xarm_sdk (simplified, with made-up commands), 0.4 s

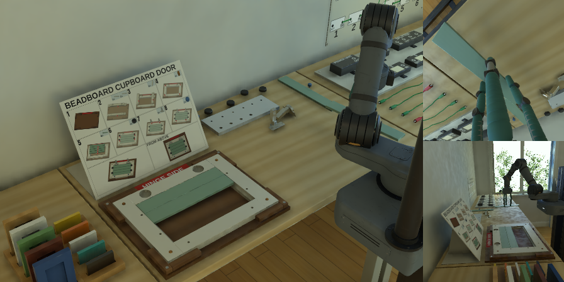R 419 -277 844, 1 0 -100, -12 99 0, 65. Base. Camera -551 1122 1906, 64 -50 -58, -62 -79 0
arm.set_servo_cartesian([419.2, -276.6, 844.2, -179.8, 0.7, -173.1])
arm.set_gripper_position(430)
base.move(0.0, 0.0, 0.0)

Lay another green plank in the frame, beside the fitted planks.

arm.set_servo_cartesian([418.0, -173.4, 849.8, -179.6, 0.0, -159.0])
arm.set_gripper_position(351)
base.move(0.0, 0.1, 0.0)
